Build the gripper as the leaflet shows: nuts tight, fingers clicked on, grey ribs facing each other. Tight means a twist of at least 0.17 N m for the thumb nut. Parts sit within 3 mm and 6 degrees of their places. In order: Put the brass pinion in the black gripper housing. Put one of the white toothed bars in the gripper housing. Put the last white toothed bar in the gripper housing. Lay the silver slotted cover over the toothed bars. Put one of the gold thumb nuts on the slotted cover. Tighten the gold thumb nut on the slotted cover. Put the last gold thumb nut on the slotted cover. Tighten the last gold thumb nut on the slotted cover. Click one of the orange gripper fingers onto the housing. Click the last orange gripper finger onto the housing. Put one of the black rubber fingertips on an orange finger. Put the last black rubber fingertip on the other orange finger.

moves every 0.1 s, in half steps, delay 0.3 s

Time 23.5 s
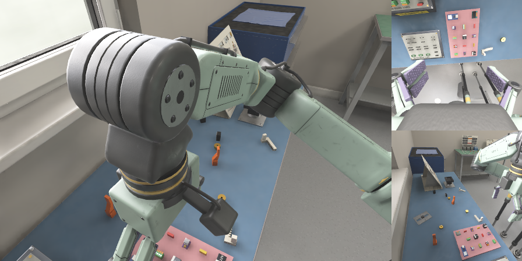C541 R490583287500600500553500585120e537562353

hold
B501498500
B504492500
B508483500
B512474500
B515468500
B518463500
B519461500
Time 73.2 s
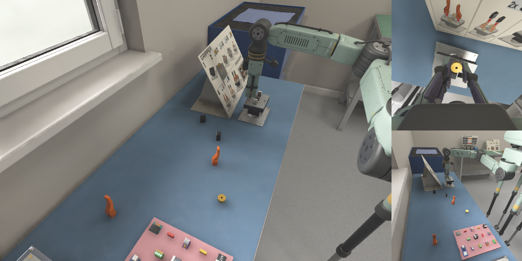C541 R556630461500600500538500592022e633575414

R501502498500622500500e502484496
R501502498500622500500
R499502497500624500500e500480496
R499502497500622500500
R499502497500622500500e500482496
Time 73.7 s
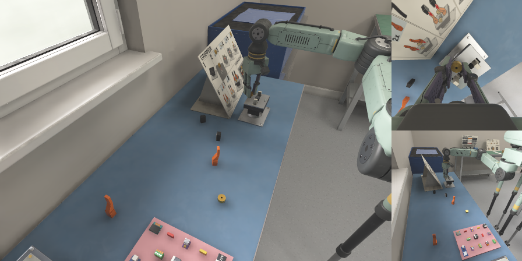C541 R557630461500600500600500508022e633572413

R499502497500620500500
R499502497500620500500e495478496
R499502497500624500500
R499502497500622500500e495478496
R498502499500614500500
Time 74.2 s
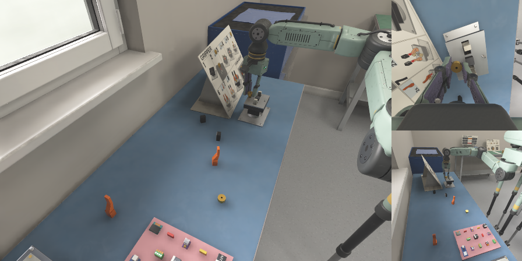C541 R557630461500600500555500416022e632567412

R498502499500574500500
R498502499500528500500
hold
R498502499500500500500
hold
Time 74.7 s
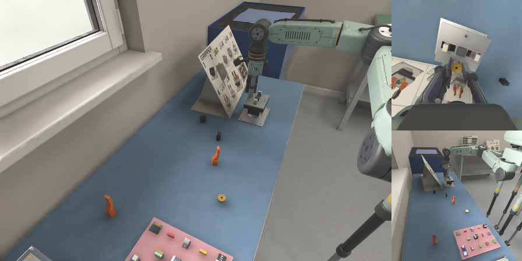C541 R557630461500600500481500402022e631563412

R498502499500492500510e498496499
R498502499500450500508e500502500
R498502499500404500500
R502500501500378500500e507522505
R502498501500378500500
R501498503500376500500e505522504
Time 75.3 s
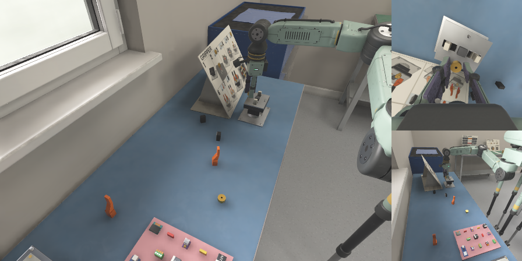C541 R556630461500600500514500401031e632565412

R499500502500376500500e503520503
R499500502500376500500
R500500500500376500500e500518504
R500502500500376500500
R500500500500374500500e501514503
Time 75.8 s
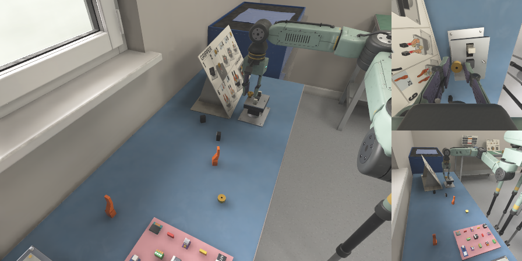C541 R556630461500600500595500467031e633570413

R500500500500376500500
R499500502501378498500e499510502
R497500501500374500500
R498500499500376500500e499510502
R500500500500374500500
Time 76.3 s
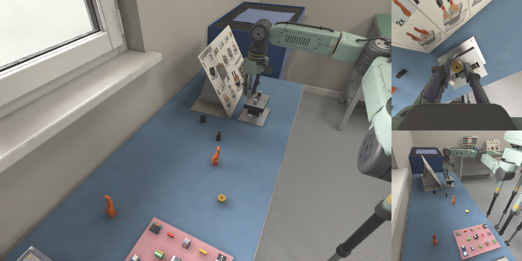C541 R556630461500600500572500569031e633574414

R500498500500376500500e500506500
R500500500500376500500
R500500500500376500500e497508503
R500500500500376500500
R500500500500378500500e500504500
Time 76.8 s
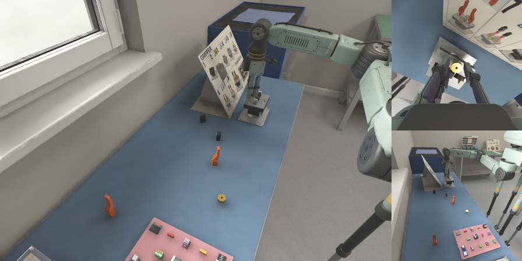C541 R556630461500600500471500596031e633577414

R500502500500376500500
R500500500500376500500e503508499
R501498498500376500500
R501500498500378500500e499508502
R498500499500378500500
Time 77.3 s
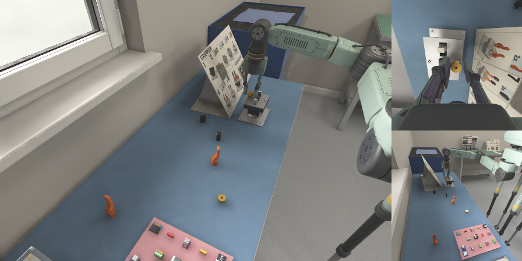C541 R556630461500600499401500517031e632580415

R500500500500384500500e500502500
R500500500500424500500
hold
hold
R500500500500500500500
